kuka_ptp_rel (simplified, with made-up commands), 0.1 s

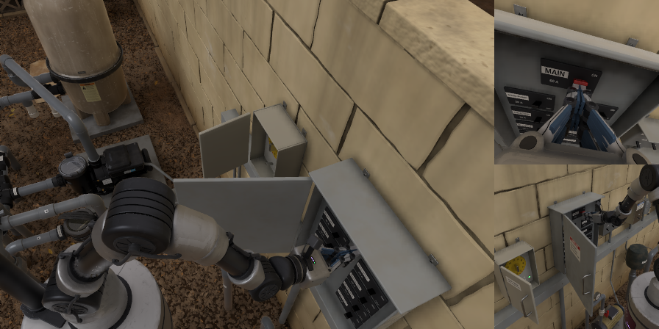R joints 69 27 121 150 44 15, 343 -553 1427, 65 -70 -29, -73 -68 1, 0. Torso joints 380. Camera -97 -421 2259, 58 20 -79, 37 -93 4

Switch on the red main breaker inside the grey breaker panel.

PTP_REL {A1 0.00, A2 0.07, A3 -0.09, A4 -0.02, A5 -0.04, A6 0.03}
